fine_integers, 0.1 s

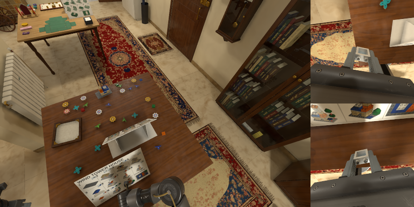R 443 0 87, 0 0 -100, 43 -90 0, 31. L 523 499 323, 0 0 -100, -4 -100 0, 31. Base. Camera 470 -109 1156, 53 -15 -83, -20 -98 5
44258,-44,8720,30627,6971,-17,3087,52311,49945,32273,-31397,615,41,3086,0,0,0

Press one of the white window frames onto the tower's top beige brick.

44258,-42,8713,30629,6973,-16,0,52357,49928,32221,-31394,644,45,0,7,0,-3
